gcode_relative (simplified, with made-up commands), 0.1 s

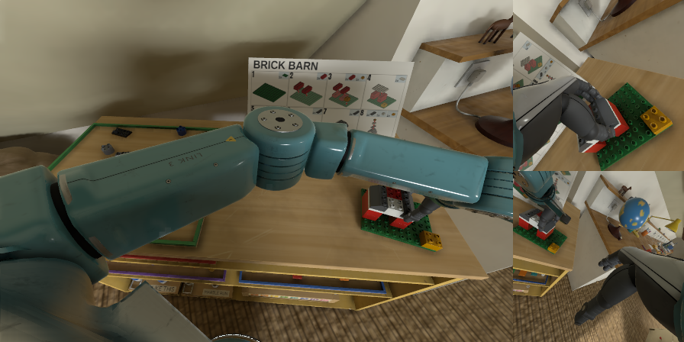R 454 -354 199, 0 0 -100, 100 0 0, 96, tips 15 -12 123, 21 106 124, 4 106 125. L 618 -128 64, 1 0 -100, -98 -21 -1, 57, tips 15 -11 124, 24 -83 125, 6 -83 125. Base. Head 32 49. Camera 228 42 456, 56 35 -75, 53 -85 0

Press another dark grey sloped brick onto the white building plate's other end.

T2 G91 G1 X0.6 Y-0.9 Z5.0 A0.0 B0.0 C0.0 S43.0
T2 M100 (thumb) -1.0 18.0 5.0
T2 M100 (index) 1.0 -9.0 1.0
T2 M100 (middle) 0.0 -10.0 3.0
